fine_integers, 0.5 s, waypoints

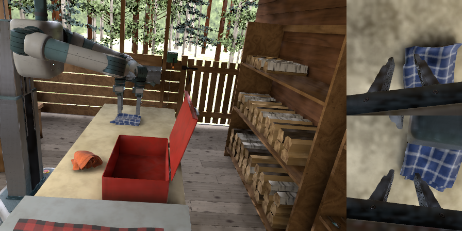R 477 82 842, 2 0 -100, 5 -100 0, 50. L 592 82 842, -3 0 -100, 6 -100 0, 50. Base. Camera 721 -1489 1386, 6 94 -33, 100 -3 9
47714,8234,84220,-31402,-728,-325,5028,59232,8178,84161,31364,918,-428,5014,0,0,0

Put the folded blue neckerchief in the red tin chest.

47708,7911,81331,-31384,-715,-355,3800,59284,7833,81308,31398,833,-400,3786,4,73,0
